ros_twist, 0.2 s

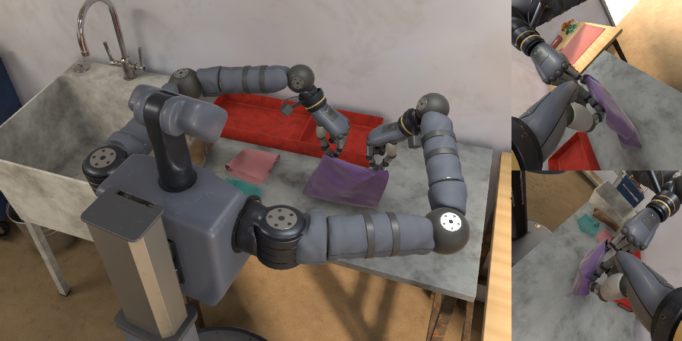R 485 -300 188, 0 -1 -100, -10 99 -1, 0, tips 17 40 123, 21 55 125, 7 45 63, -10 43 56, -22 42 51. L 476 -169 188, 0 0 -100, 9 100 0, 0, tips 16 -41 122, 16 -55 124, 7 -45 63, -10 -43 56, -22 -42 51. Base. Camera -539 -555 1141, 62 38 -68, 48 -88 -6

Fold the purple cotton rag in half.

right_twist: {linear: {x: -0.057, y: -0.024, z: -0.049}, angular: {x: 0.00, y: 0.00, z: 0.00}}
right_gripper: {position: 0.000}
right_thumb: {thumb_x: 0.000, thumb_y: 0.000, thumb_z: 0.000}
right_index: {index_x: 0.000, index_y: 0.000, index_z: 0.000}
right_middle: {middle_x: 0.000, middle_y: 0.000, middle_z: 0.000}
right_ring: {ring_x: 0.000, ring_y: 0.000, ring_z: 0.000}
right_little: {little_x: 0.000, little_y: 0.000, little_z: 0.000}
left_twist: {linear: {x: -0.060, y: -0.022, z: -0.049}, angular: {x: 0.00, y: 0.00, z: 0.00}}
left_gripper: {position: 0.000}
left_thumb: {thumb_x: 0.000, thumb_y: 0.000, thumb_z: 0.000}
left_index: {index_x: 0.000, index_y: 0.000, index_z: 0.000}
left_middle: {middle_x: 0.000, middle_y: 0.000, middle_z: 0.000}
left_ring: {ring_x: 0.000, ring_y: 0.000, ring_z: 0.000}
left_little: {little_x: 0.000, little_y: 0.000, little_z: 0.000}
cmd_vel: {linear: {x: 0.000, y: 0.000}, angular: {z: 0.00}}
